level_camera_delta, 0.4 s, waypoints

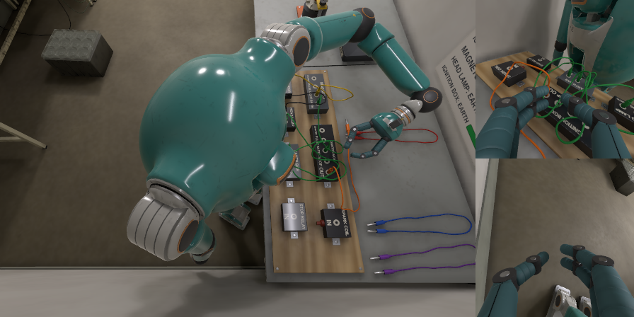R -335 1220 61, -54 74 40, 8 -43 90, 17, tips 0 -18 145, 12 16 146, -12 16 146. L 325 670 284, -79 41 -46, -55 -15 82, 17, tips 0 18 146, 12 -17 146, -12 -17 146. Base. Camera 1580, -5 93 36, 100 5 0

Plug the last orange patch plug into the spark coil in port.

R499500501500500500501t500500500i500500501m500500501 L521471537545481474499t500500500i500500500m500500499 B500500500
